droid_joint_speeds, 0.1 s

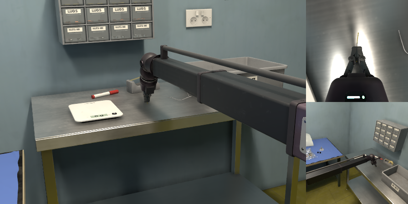R joints 43 308 308 -6 -60 -169, 906 -832 794, 31 -41 -86, -79 -61 0, 0. Torso joints 462. Camera 300 387 1170, 41 -87 -28, -91 -42 -3

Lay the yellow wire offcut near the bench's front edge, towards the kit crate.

[0.06, -0.043, -0.043, -0.02, -0.01, 0.03, 1.00, 0.000]
